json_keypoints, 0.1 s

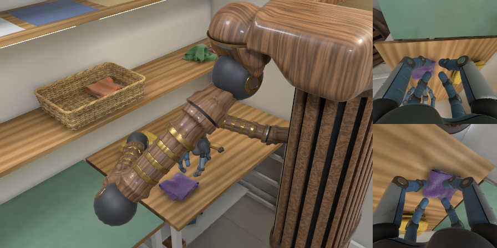R 490 -4 100, 8 20 -98, 34 92 22, 58, tips 0 -39 179, 39 0 179, 0 39 179, -39 0 179. L 543 225 159, 26 -25 -93, 68 73 -1, 34, tips 0 27 179, 26 0 179, 0 -27 179, -27 0 179. Base. Camera -402 918 1196, 59 -59 -55, -72 -69 -3
{"right": {"points": [479.8, -28.4, 217.1, 476.7, -39.8, 91.5, 503.1, 31.9, 108.7], "thumb": [0.0, -38.9, 178.8], "index": [38.8, 0.2, 179.1], "middle": [0.2, 39.0, 178.9], "ring": [-38.9, 0.2, 179.1]}, "left": {"points": [511.9, 255.8, 271.1, 561.3, 245.1, 158.9, 524.1, 205.5, 159.5], "thumb": [0.0, 27.0, 179.0], "index": [26.3, 0.5, 179.3], "middle": [0.1, -26.9, 179.2], "ring": [-26.9, -0.1, 178.7]}, "base": [0.0, 0.0, 0.000]}

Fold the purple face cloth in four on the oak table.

{"right": {"points": [491.9, -36.0, 206.6, 481.3, -39.2, 80.9, 516.8, 27.8, 100.6], "thumb": [0.0, -39.0, 178.8], "index": [39.0, 0.2, 179.1], "middle": [0.2, 38.7, 178.8], "ring": [-39.0, 0.2, 179.0]}, "left": {"points": [510.8, 254.6, 270.8, 560.7, 244.6, 158.8, 523.8, 205.1, 159.0], "index": [26.5, 0.4, 179.3], "middle": [0.1, -27.0, 179.2], "ring": [-27.0, -0.1, 178.7]}}
